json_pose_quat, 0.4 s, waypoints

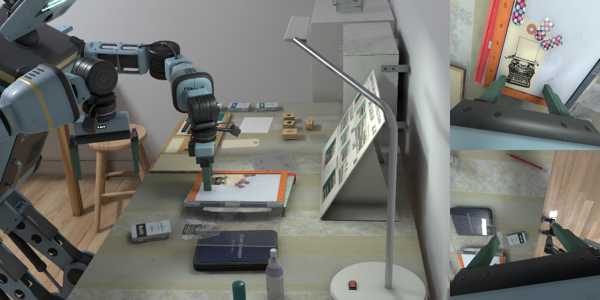R 438 -337 253, -2 -2 -100, -94 -35 2, 110. L 563 35 49, -1 0 -100, 16 -99 -1, 76. Base. Camera 936 -1486 808, -19 90 -40, 98 17 -7
{"right": {"position": [0.438, -0.337, 0.253], "rotation": [0.014, 0.821, -0.571, 0.000], "gripper": 0.110}, "left": {"position": [0.563, 0.035, 0.049], "rotation": [0.003, -0.997, -0.079, 0.002], "gripper": 0.076}, "base": [0.000, 0.000, 0.000]}

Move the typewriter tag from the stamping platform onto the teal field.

{"right": {"position": [0.438, -0.337, 0.254]}, "left": {"position": [0.563, 0.034, 0.045]}}
